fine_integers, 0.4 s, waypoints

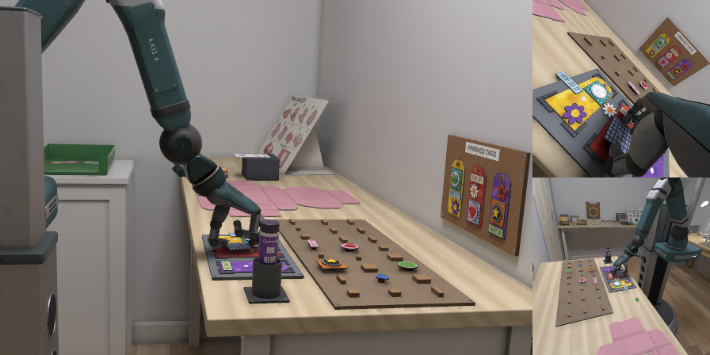R 119 -438 8, 0 0 -100, 10 -99 0, 25, tips 16 19 106, 16 75 108, 6 44 66. Base. Camera -988 -300 343, 97 -17 -17, -16 -99 4
11914,-43765,758,31338,1616,-25,2507,1618,1944,10623,1619,7542,10765,638,4361,6649,0,0,0

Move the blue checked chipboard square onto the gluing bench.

17165,-45008,3389,31179,3378,-35,2145,1623,2208,10555,1634,7280,10707,637,4359,6628,-5,0,1
